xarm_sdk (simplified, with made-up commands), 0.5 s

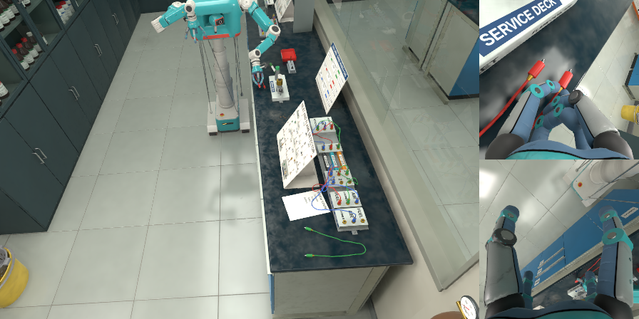R 401 -120 1176, 0 0 -100, 0 100 0, 126, tips 0 -73 123, 72 0 123, 0 72 123, -72 0 123. L 634 311 887, 71 7 -70, 70 8 71, 0, tips 0 -17 96, 7 0 124, 0 16 68, -8 0 124. Base. Camera 2585 220 2226, -67 -4 -74, 3 100 -8
right.set_servo_cartesian([401.1, -120.2, 1176.0, -180.0, -0.1, -180.0])
right.set_gripper_position(850)
right.move_thumb(0.0, -72.6, 123.2)
right.move_index(72.4, 0.0, 123.3)
right.move_middle(0.0, 72.4, 123.3)
right.move_ring(-72.4, 0.0, 123.3)
left.set_servo_cartesian([634.4, 310.9, 887.1, 134.8, 0.6, 95.9])
left.set_gripper_position(0)
left.move_thumb(0.0, -17.4, 95.7)
left.move_index(7.2, 0.0, 123.8)
left.move_middle(0.0, 16.5, 67.9)
left.move_ring(-8.2, 0.0, 124.1)
base.move(0.0, 0.0, 0.0)

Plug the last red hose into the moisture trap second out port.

right.set_servo_cartesian([401.0, -120.2, 1176.0, -180.0, -0.1, -180.0])
right.move_thumb(0.0, -72.5, 123.2)
left.set_servo_cartesian([637.8, 311.2, 896.3, 137.1, -9.3, 93.4])
left.move_thumb(0.0, -23.3, 85.2)
left.move_index(-2.6, 0.0, 118.1)
left.move_middle(0.0, 17.5, 78.8)
left.move_ring(1.7, 0.0, 119.0)
